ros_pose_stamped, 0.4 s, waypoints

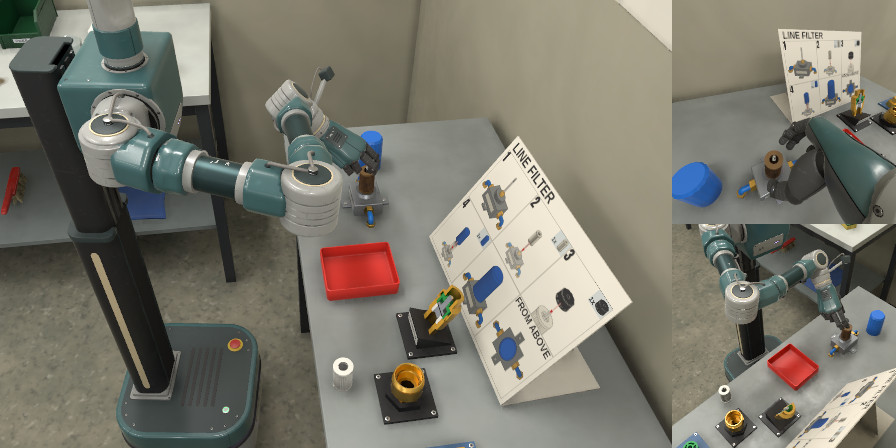R 485 82 136, 29 40 -87, 80 -59 0, 54, tips 15 12 124, 24 82 125, 6 81 125, -10 40 66, -21 39 59. Base. Camera 425 -958 968, 1 71 -70, 100 0 1
pose: {position: {x: 0.4848, y: 0.0820, z: 0.1363}, orientation: {x: -0.863, y: -0.436, z: -0.228, w: 0.117}}
gripper: {position: 0.0544}
thumb: {thumb_x: 0.0146, thumb_y: 0.0121, thumb_z: 0.1238}
index: {index_x: 0.0238, index_y: 0.0815, index_z: 0.1252}
middle: {middle_x: 0.0063, middle_y: 0.0813, middle_z: 0.1253}
ring: {ring_x: -0.0096, ring_y: 0.0403, ring_z: 0.0657}
little: {little_x: -0.0215, little_y: 0.0391, little_z: 0.0591}
base: {forward: 0.0000, left: 0.0000, turn_left: 0.000}

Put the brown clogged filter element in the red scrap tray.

pose: {position: {x: 0.5014, y: 0.0864, z: 0.0906}, orientation: {x: -0.872, y: -0.408, z: -0.244, w: 0.113}}
gripper: {position: 0.0551}
thumb: {thumb_x: 0.0146, thumb_y: 0.0117, thumb_z: 0.1239}
middle: {middle_x: 0.0061, middle_y: 0.0819, middle_z: 0.1252}
ring: {ring_x: -0.0097, ring_y: 0.0402, ring_z: 0.0652}
little: {little_x: -0.0211, little_y: 0.0395, little_z: 0.0589}
base: {forward: -0.0001, left: -0.0001, turn_left: 0.000}
